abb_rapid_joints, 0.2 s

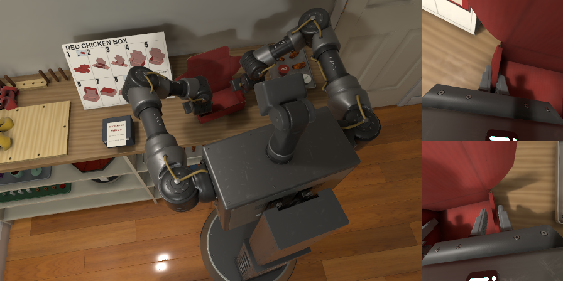R joints 95 14 -117 111 -65 -40 2, 562 -112 92, 57 3 -82, 5 -100 0, 24. L joints 89 7 -122 102 -63 -42 7, 564 98 33, 58 3 -82, 5 -100 0, 9. Torso joints 802. Base. Camera -205 249 1226, 43 -13 -90, -33 -94 -3
T_ROB_R: MoveAbsJ [94.7,14.1,-117.3,110.9,-65.2,-39.5,2.3], vmax, fine, tool0;
T_ROB_R: g_MoveTo 24.4;
T_ROB_L: MoveAbsJ [89.2,7.5,-122.4,102.2,-62.5,-42.4,7.4], vmax, fine, tool0;
T_ROB_L: g_MoveTo 9.1;
Set_torso [801.7];
Set_base [0.0,0.0,0.0];

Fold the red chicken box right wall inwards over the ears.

T_ROB_R: MoveAbsJ [98.2,19.1,-115.4,116.7,-68.4,-35.3,8.9], vmax, fine, tool0;
T_ROB_R: g_MoveTo 56.4;
T_ROB_L: MoveAbsJ [89.0,7.0,-121.8,93.9,-55.7,-38.3,-4.3], vmax, fine, tool0;
T_ROB_L: g_MoveTo 0.0;
